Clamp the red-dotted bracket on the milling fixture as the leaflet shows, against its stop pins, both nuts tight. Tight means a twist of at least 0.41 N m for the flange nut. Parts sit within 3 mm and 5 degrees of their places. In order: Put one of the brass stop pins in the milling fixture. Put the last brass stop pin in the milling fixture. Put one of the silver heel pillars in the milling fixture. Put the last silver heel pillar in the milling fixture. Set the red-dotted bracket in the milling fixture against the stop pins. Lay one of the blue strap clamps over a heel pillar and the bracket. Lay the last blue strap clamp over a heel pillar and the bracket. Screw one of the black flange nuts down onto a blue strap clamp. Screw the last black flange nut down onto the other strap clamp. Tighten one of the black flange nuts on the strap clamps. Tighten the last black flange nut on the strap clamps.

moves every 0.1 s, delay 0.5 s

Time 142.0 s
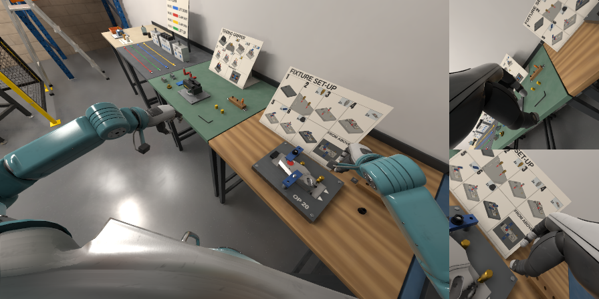C551 R605609319510597521551476583018t515523625i515570625m507544574e615593224 L457596354504591542436534431024t515480624i515426625m506456574e383571273

R523533478494491501500
R517529483495494501500
R509517490
R503506497499499500500
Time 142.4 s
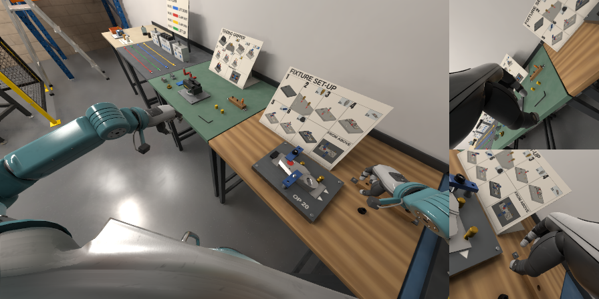C551 R620616303512598518531479593018t515523625i515570625m507544574e627576201 L457596355504591542436534431024t515480624i515426625m506456574e383571273

hold
R500500500
hold
R500501500499500500500
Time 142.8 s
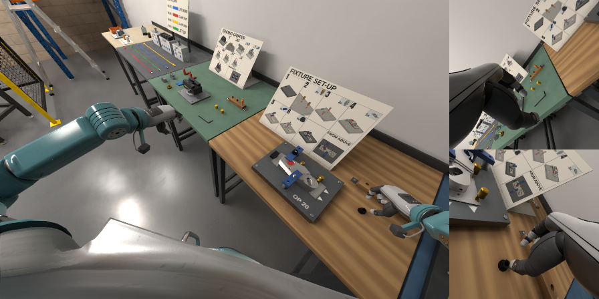C551 R629630293509599510519488598018t515523625i515570625m507544574e630564195 L457596354504591542436534431024t515480624i515426625m506456574e383571273

R500503501497500503500
R501506501495501505500
R501511501494501506500
R501515501494500505500
R500516501496500503500
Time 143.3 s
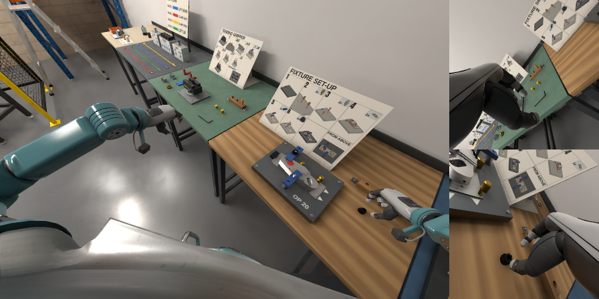C551 R630632292508599510518489598018t515523625i515570625m507544574e631564195 L457596354504591542436534431024t515480624i515426625m506456574e383571273

R500516500
R500510500
R500503500
hold
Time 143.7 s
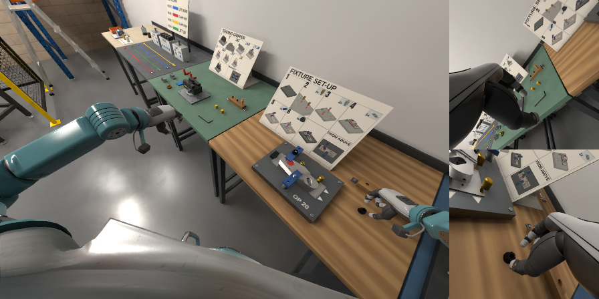C551 R630635292503600503519496598018t515523625i515570625m507544574e632563198 L457596354504591542436534431024t515480624i515426625m506456574e383571273

hold
hold
hold
hold
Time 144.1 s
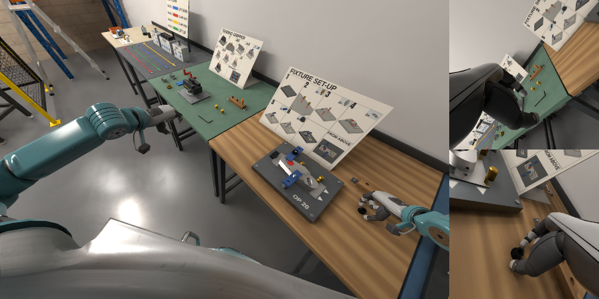C551 R630641292500600499519501598018t515523625i515570625m507544574e631568200 L457596354504591542436534431024t515480624i515426625m506456574e383571273

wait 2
Rt500507500i500495500
Rt500512500i500490500
Rt500511500i500489500
Rt500505500i500495500
hold
Rt501507498i501494498m500500499
Rt501513496i502488496m500500497
Rt502516494i503485494
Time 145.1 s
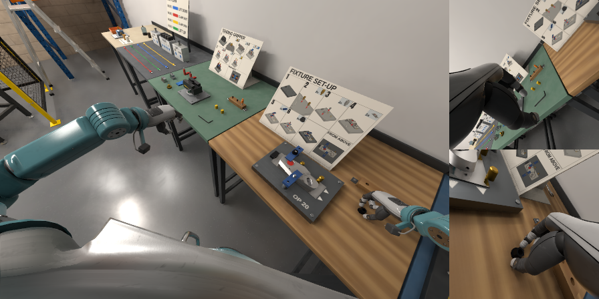C551 R630641292500600500519500598011t515529625i515566625m507544574e631568200 L457596354504591542436534431024t515480624i515426625m506456574e383571273

R500494501501500500500m500500497
R500485503501499500500t501516495i502484495m500500497
R498480510503495498500m500500497
R495482521507491496500m500500497
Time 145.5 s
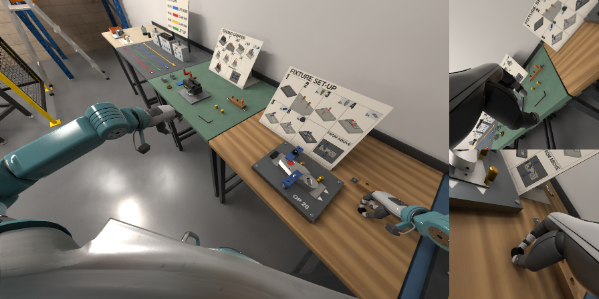C551 R630641292500600500519500598004t515534625i515562625m507544574e631568200 L457596354504591542436534431024t515480624i515426625m506456574e383571273

R494486529509488494500
R494489531510486493500t502516494m500500497
R493490532510486492500
R493491532509486491500m500500497
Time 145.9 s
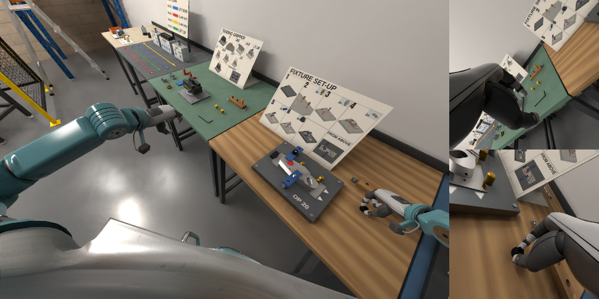C551 R630637293500600501517499598003t515535624i515561625m507544570e631566200 L457596354504591542436534431024t515480624i515426625m506456574e383571273

R492491531509486491500
R490491530508485491500m500501497
R489492528507485492500
R487492525505484492500
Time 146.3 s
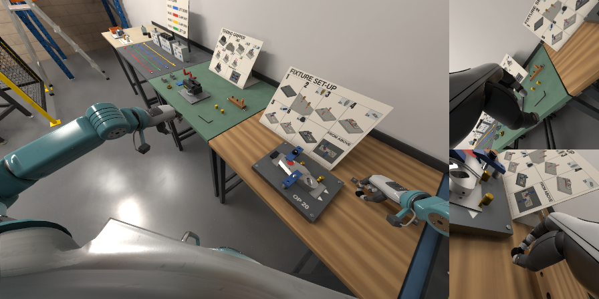C551 R628631306508599515498485599003t515535624i515561625m507544567e631568204 L457597354504591542436534431024t515480624i515426625m506456574e383571273

R484493522503483492500
R483493519502483493500
R481494517501483493500
R479494514500482494500
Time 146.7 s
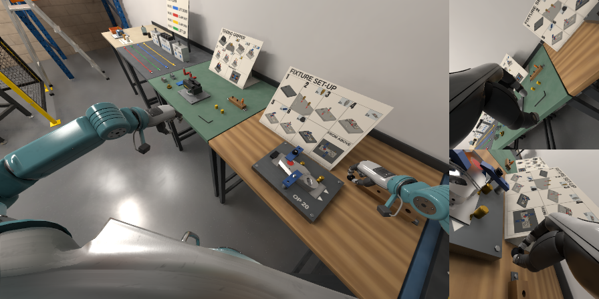C551 R624627320516594529474475593003t515535624i515561626m507545563e630573212 L457596354504591542436534431024t515480624i515426625m506456574e383571273

R478494512498482494500
R478494510497482495500
R477495507497482495500
R475495505496483495500
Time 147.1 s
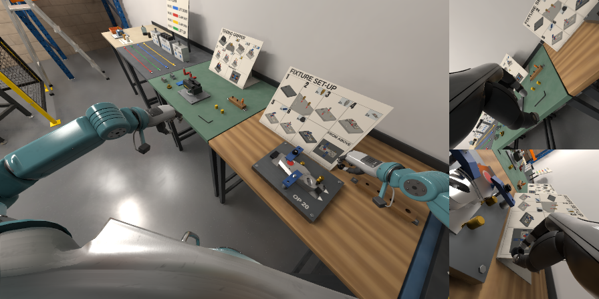C551 R618624329518591538450476583003t515535624i515561626m507545563e630573221 L457596354504591542436534431024t515480624i515426625m506456574e383571273

R475495502494483496500
R474495499493483497500
R473495496492484497500
R473495492490484498500
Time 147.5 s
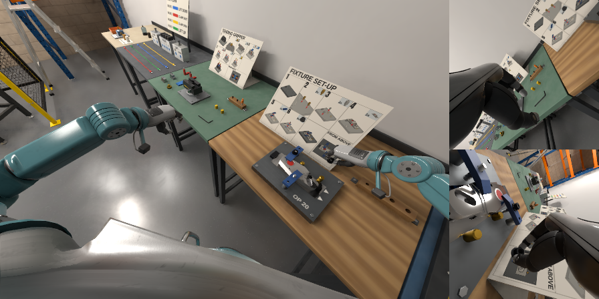C551 R608621334515590540427483567003t515535624i515561626m507545563e629573229 L457596354504591542436534431024t515480624i515426625m506456574e383571273

R473495489489485499500
R473496486488486500500t503515495
R473496484487486500500
R473496483487486501500
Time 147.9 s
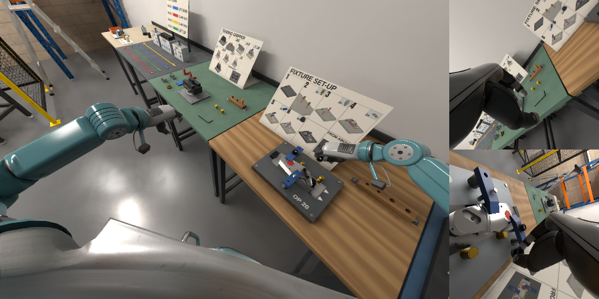C551 R597619334511593535412493547003t515535624i515561626m507545563e627573238 L457597354504591542436534431024t515480624i515426625m506456574e383571273

R473497484488486502500
R475498485489487502500
R479501488490489502500
R485505491493492502500
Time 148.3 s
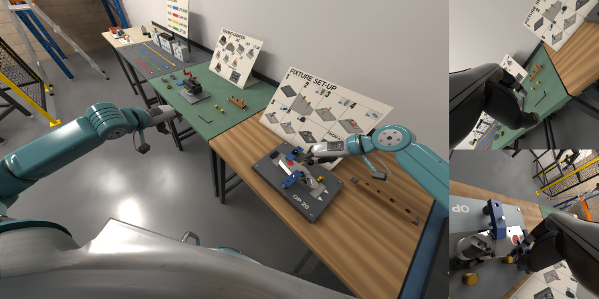C551 R585617328506597522404500527003t515535624i515561626m507545563e624572246 L457596354504591542436534431024t515480624i515426625m506456574e383571273

R490507494496495501500
hold
R499501500499500500500
hold
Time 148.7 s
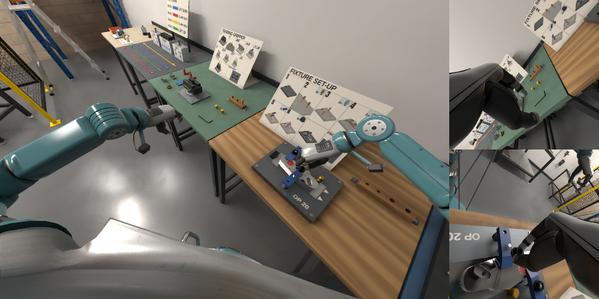C551 R573616321502600506400501507003t516535624i515561626m507545563e620572253 L457596354504591542436534431024t515480624i515426625m506456574e383571273

hold
R500504501
R500507501
R500507501
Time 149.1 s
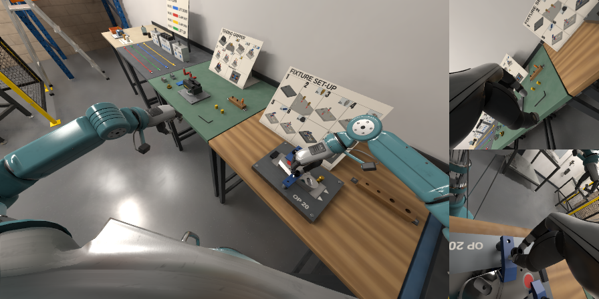C551 R570618319500600500400500501003t516535624i515561626m507545563e617573256 L457596354504591542436534431024t515480624i515426625m506456574e383571273

R501505501t501515495i503484494
R501503500
R500502500
R500502500
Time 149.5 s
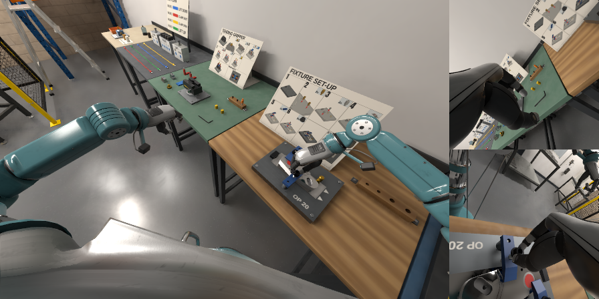C551 R570619319500600500400500501003t516535624i515561626m507545563e617574256 L457596354504591542436534431024t515480624i515426625m506456574e383571273

R500502500
hold
hold
hold
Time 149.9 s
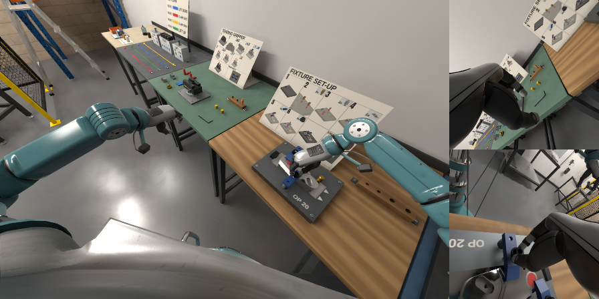C551 R570621319500600500400500501003t516534624i516561625m507545563e616574256 L457596354504591542436534431024t515480624i515426625m506456574e383571273

R500501500
R500502500
R500502500
hold
hold
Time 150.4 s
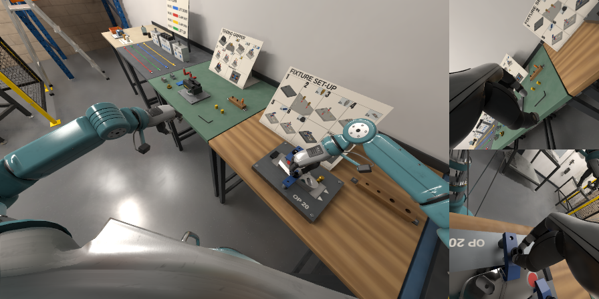C551 R570622319500600500400500501003t516534624i516561625m507545563e616575256 L457596354504591542436534431024t515480624i515426625m506456574e383571273

R500501500500508500500t502522492i504478491
R500501500500517500500t502523491i504476490
R501501499500526500500t502524491e513500479
R501501499500534500500t504524490
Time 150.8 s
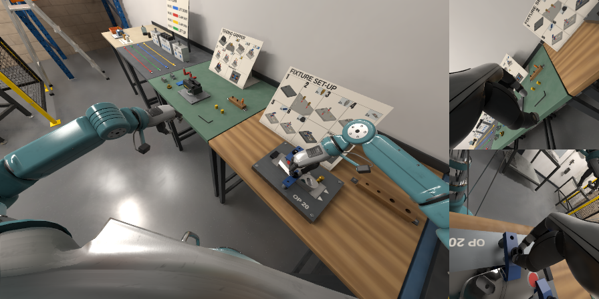C551 R570623319500600500400500501003t515534624i516561625m507545563e616575256 L457597354504591542436534431024t515480624i515426625m506456574e383571273

R502501500500540500500
R502501500500543500500t505524491
R502501500500545500500
R502501499501546500500
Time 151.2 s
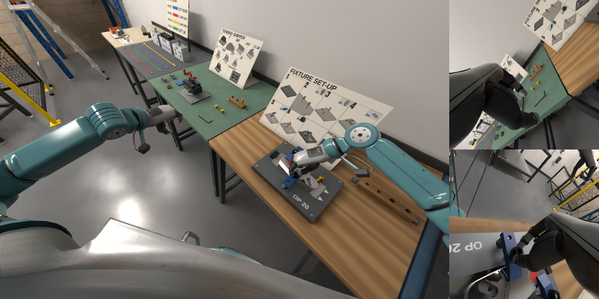C551 R570623319500600500402500518003t514534624i518560625m507545563e618575253 L457597354504591542436534431024t515480624i515426625m506456574e383571273

R502501499501545500500
R501501499500545500500
R501501499500545500500t504523491i504478490
R501501499500546500500
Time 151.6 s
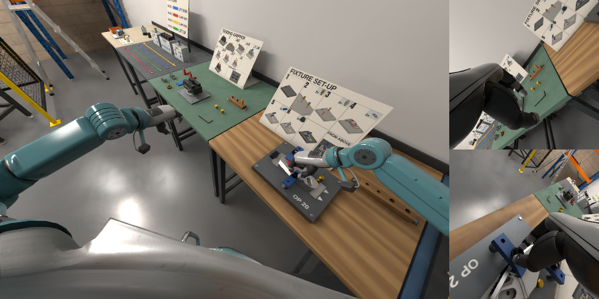C551 R570623319500600499428501570003t515534624i516560625m507545563e623576243 L457597355504591542436534431024t515480624i515426625m506456574e383571273

R501501499500546500500
R500501499500542499500
R500501499499526499500t504524490i502477490
R500501499499510500500
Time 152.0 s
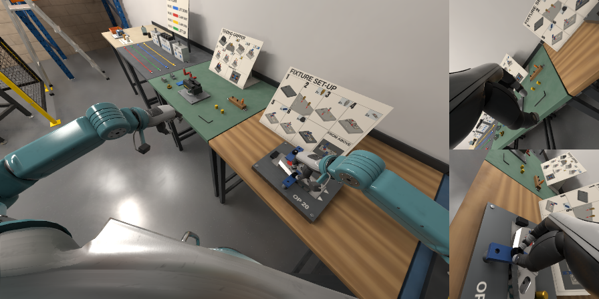C551 R570623319500600500487500599003t515534624i516560625m507545563e621581239 L457597354504591542436534431024t515480624i515426625m506456574e383571273

hold
hold
R500500500t501519493i503483493
R499499501t500506498i501494498
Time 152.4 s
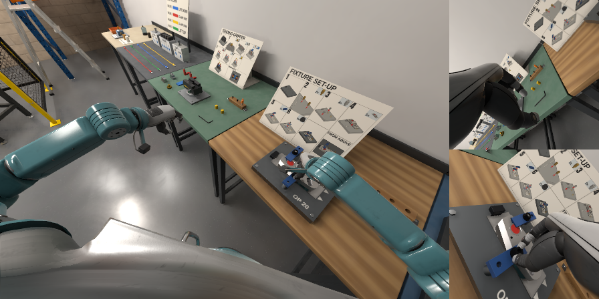C551 R570623319500600501548500588003t515534624i518560625m507545563e609592244 L457597354504591542436534431024t515480624i515426625m506456574e383571273

R498498502t500499500i500501500
R496498503t500499500i500501500
R489499507t500499500i500501500
R484500507t500498500i500502500
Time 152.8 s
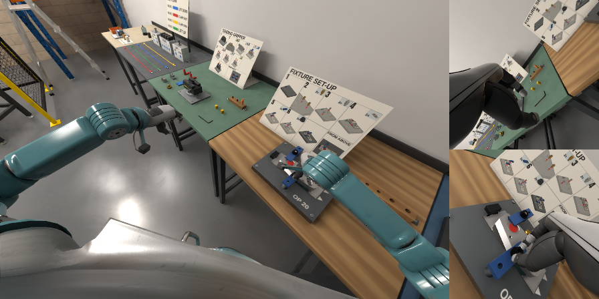C551 R570623318500600500552500586003t517534624i516560625m507545563e607593245 L457597354504591542436534431024t515480624i515426625m506456574e383571273

R489500495t500497500i500503500m500500501
R498500481t500496500i500502500m500500502
R511501479t499498500m500499507e516497483
R522501486i499499500
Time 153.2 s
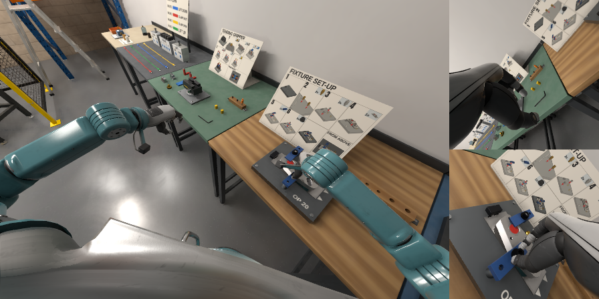C551 R569622319500600500551500586007t516532625i515562625m507545563e606593246 L457597355504591542436534431024t515480624i515426625m506456574e383571273

R530502496i498495499m499500506
R530503505i497490498m499500503
R512500519
R496500526i500499500m500500502
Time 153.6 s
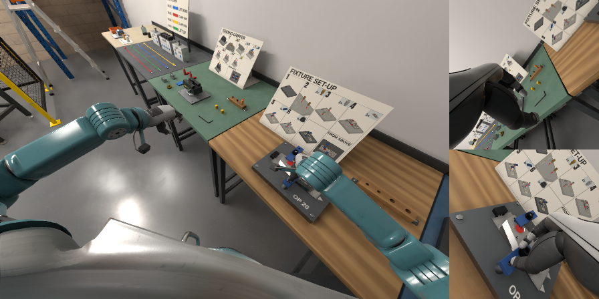C551 R565622316499600501551500586013t516529625i516568626m507545564e604595246 L457597354504591542436534431024t515480624i515426625m506456574e383571273

R483500520i500501500m500500502
R476499508m500500502
R474499496t512506500
R479499486t515508500m500500501
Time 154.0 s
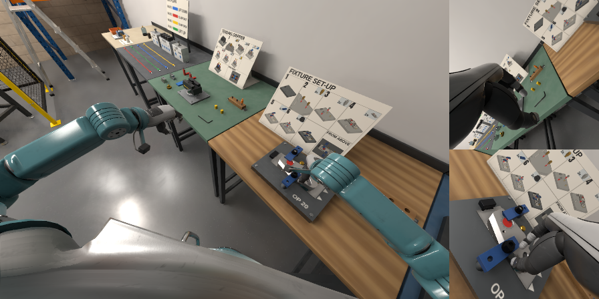C551 R575623318500600500551500586011t515528625i515565625m506544571e609592243 L456596355504591542436534431024t515480624i515426625m506456574e382571274

R494500478t507505499
R509500477t500501500
R520501486500500500500t498499500e519494483
R530502494i499495499
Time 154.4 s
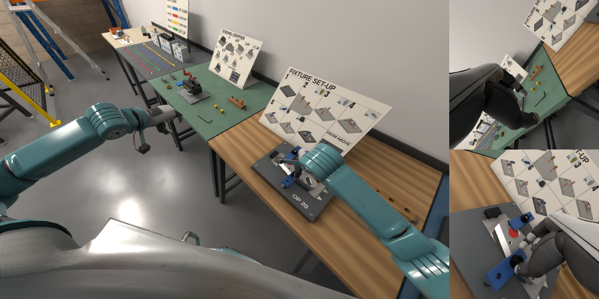C551 R568623323500600499551501586017t507522625i515565625m506544573e604593249 L457596355504591542436534431024t515480624i515426625m506456574e383571274

R531502505i497492499
R516500518t499500500i499493499
R497500525i499499500
R484500521
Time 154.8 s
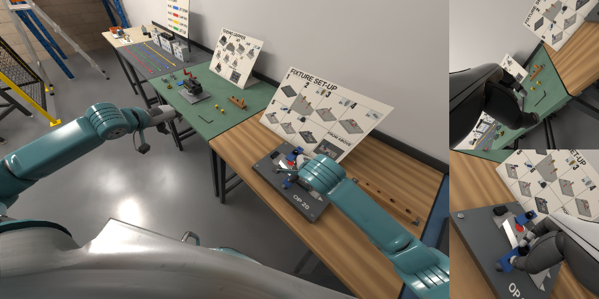C551 R566622315498600501550500587013t517529624i518571626m506544574e605595245 L457597354504591541436534431024t515480624i515426625m506456574e383571273

R477499509
R473499498t511504500
R477499487t516507500
R491500479
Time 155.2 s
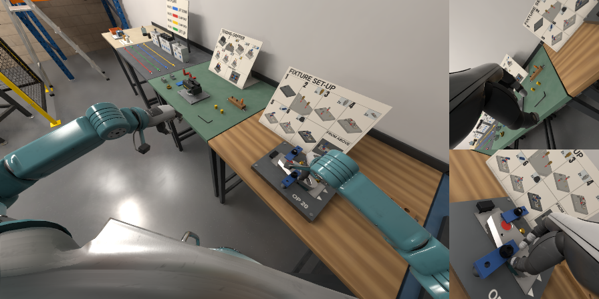C551 R575623320500600500551500586010t516528624i515564625m506544574e609591244 L457596355504591542436534431024t515480624i515426625m506456574e383571273

R508501477t501501500e513499484
R519501483t498499500
R529502494i499497499
R534502503t498499500
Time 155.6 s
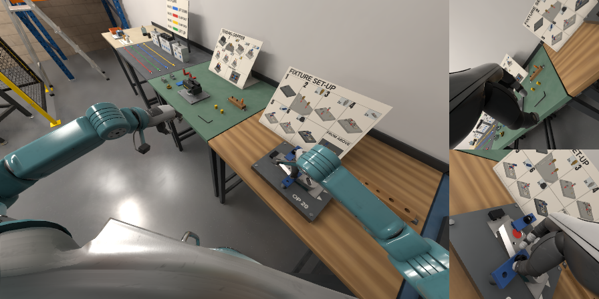C551 R566622322500600500551500586013t513526624i515565625m506544574e604593249 L457596354504591542436534431024t515480624i515426625m506456574e383571273

R519501514i499491498
R501500524i499498499
R485500522i499500500
R478500512
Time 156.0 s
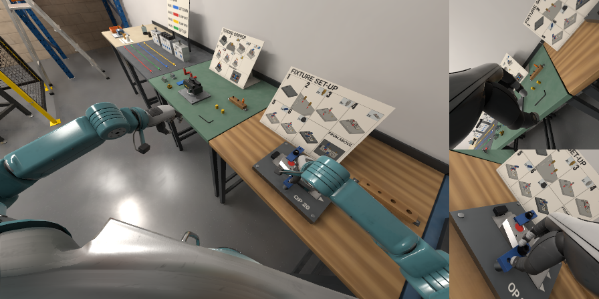C551 R568622315499600502549499587014t516529624i518573627m506544574e608594243 L457597354504591541436534431024t515480624i515426625m506456574e384571272

R475499499t509505501
R475499489t515507501
R489500480t512508500e502503491
R505500476t502502499
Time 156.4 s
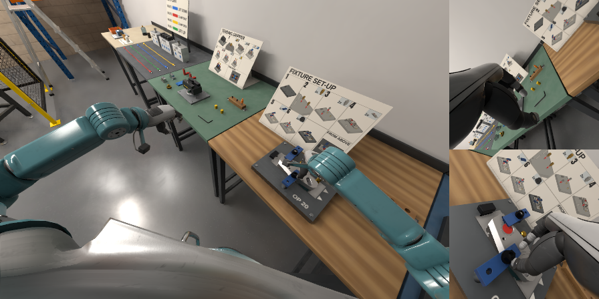C551 R574623322500600499551501586014t511525624i515564625m506544574e609592245 L457596354504591542436534431024t515480624i515426625m506456574e383571273

R519500482t498499500
R528501492
R531502502t498499500i498492498
R519501515i499491498
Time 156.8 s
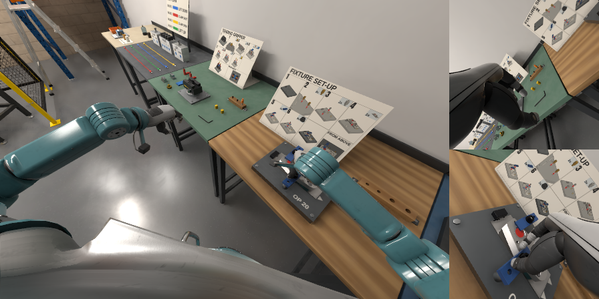C551 R565623319500600500551500586011t516528625i515565625m506544574e603594248 L457597354504591542436534431024t515480624i515426625m506456574e383571273

R502500524i500498500
R487500523
R479500512
R473499501t509504500i500501500
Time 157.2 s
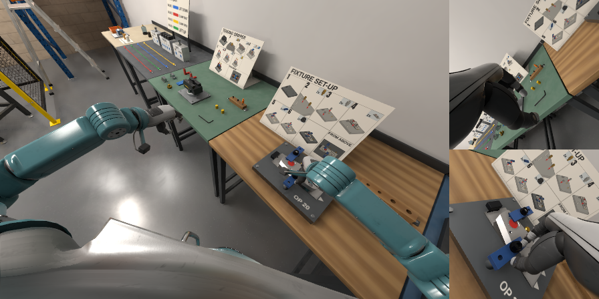C551 R572623315500600500550500586012t516528625i515568626m506544574e609593242 L457597354504591541436534431024t515480624i515426625m506456574e383571273

R475499490t515505501e492505503
R487499481t514508500
R504501477t503502500
R516500480t498500500
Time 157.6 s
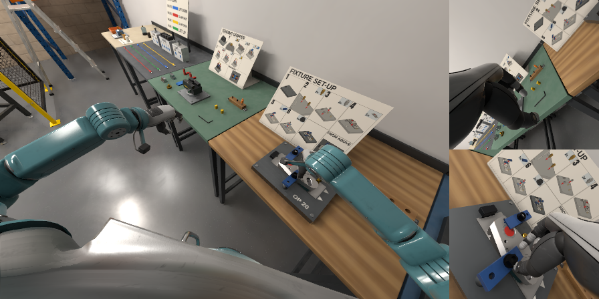C551 R573623323500600499551501586015t505524624i515565625m506544574e607592247 L457597355504591542436534431024t515480624i515426625m506456574e383571273

R526501491
R532503501i498492499
R520501513i499489498
R505500524i499497500
